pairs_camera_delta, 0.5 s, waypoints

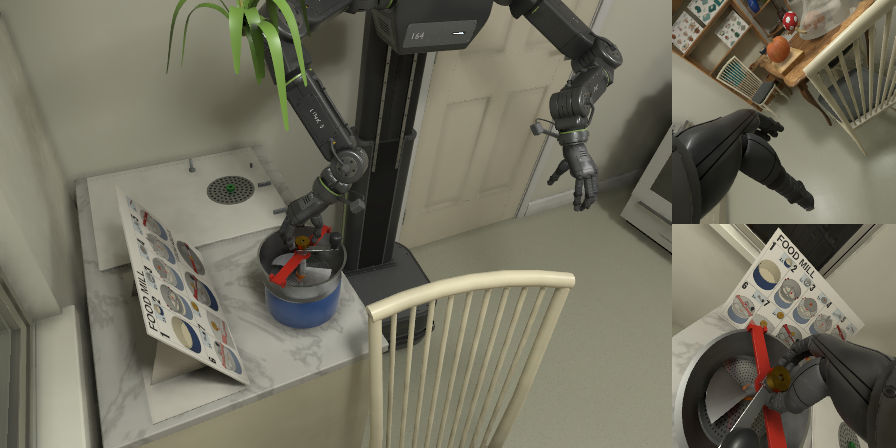R -71 36 1023, -6 75 66, -95 17 -27, 37, tips 12 14 105, 20 64 105, 6 64 105, -8 33 54, -18 32 49. L 531 -70 1108, -6 75 66, -33 -64 70, 81, tips 13 10 103, 18 -89 104, 3 -89 105, -11 -90 102, -24 -88 86. Base. Camera 898, 6 -75 -65

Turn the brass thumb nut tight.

R: position x=-2 y=-2 z=-1 rotation rx=+1.5 ry=-27.3 rz=-24.3 grip=-4 thumb thumb_x=+0 thumb_y=+2 thumb_z=+0 index index_x=+0 index_y=-2 index_z=+0 middle middle_x=+0 middle_y=-1 middle_z=+0 ring ring_x=+0 ring_y=+0 ring_z=+0 little little_x=+0 little_y=+0 little_z=+1 | L: position x=-1 y=+0 z=-1 rotation rx=+0.0 ry=+0.0 rz=-0.1 | base forward=+0 left=+0 turn_left=+0.0
